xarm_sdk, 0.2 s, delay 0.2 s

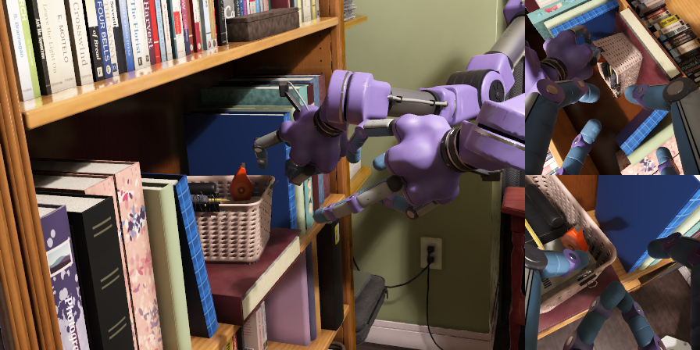R 747 -311 1047, -3 -77 -63, -85 35 -39, 44, tips 0 -52 179, 70 0 179, 0 11 172, 8 -1 161. L 813 5 1117, 3 -93 -37, -35 34 -87, 50, tips 0 35 179, 35 0 179, 0 -35 179, -110 0 179. Camera 1475 764 1426, -50 -82 -28, -84 54 -7
right.set_servo_cartesian([746.8, -310.5, 1047.3, -148.3, -41.9, -134.7])
right.set_gripper_position(192)
right.move_thumb(0.0, -52.3, 178.8)
right.move_index(69.7, -0.1, 178.6)
right.move_middle(0.1, 11.5, 172.0)
right.move_ring(8.2, -1.5, 160.7)
left.set_servo_cartesian([812.6, 4.6, 1117.0, -113.1, -18.3, -170.6])
left.set_gripper_position(218)
left.move_thumb(0.0, 34.8, 178.9)
left.move_index(34.8, 0.0, 179.0)
left.move_middle(0.0, -34.8, 179.0)
left.move_ring(-109.8, 0.0, 178.8)

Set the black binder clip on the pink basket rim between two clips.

right.set_servo_cartesian([746.8, -310.6, 1047.3, -148.2, -41.9, -134.8])
right.set_gripper_position(169)
right.move_thumb(0.0, -52.4, 178.8)
right.move_index(69.0, -0.2, 178.8)
right.move_middle(0.0, 5.6, 168.9)
right.move_ring(14.7, 0.2, 154.0)
left.set_servo_cartesian([812.7, 4.5, 1117.0, -113.1, -18.3, -170.6])
left.set_gripper_position(217)
left.move_thumb(0.0, 35.1, 179.3)
left.move_index(34.5, 0.0, 178.8)
left.move_middle(0.0, -34.5, 178.8)
left.move_ring(-109.9, 0.0, 178.8)
